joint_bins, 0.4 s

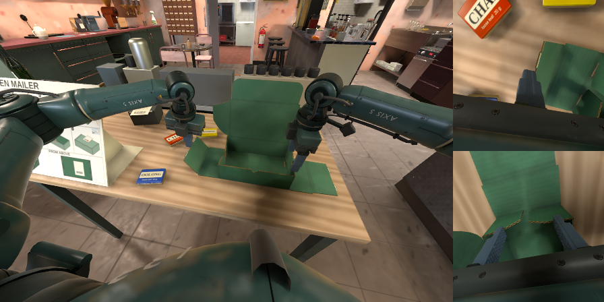R joints 90 33 -85 96 -90 95 -27, 475 -122 78, 1 1 -100, -100 0 -1, 78. L joints 91 47 -88 103 -99 94 -124, 487 229 68, 13 11 -98, 2 -99 -11, 0. Torso joints 259. Base. Head 11 43. Camera 109 17 413, 72 14 -68, 20 -98 0

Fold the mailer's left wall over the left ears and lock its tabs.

128 128 128 128 128 128 128 182 121 143 125 129 122 119 115 1 128 128 128 128 128 128
